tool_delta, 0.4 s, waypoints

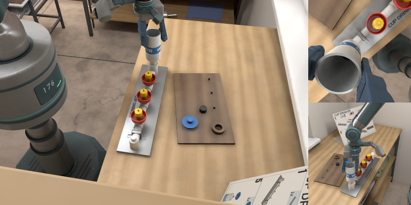R -31 623 842, 0 100 0, -94 0 -35, 59. Base. Camera 795, 0 75 66, 100 0 0

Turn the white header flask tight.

R478490500501500604490 B500500500
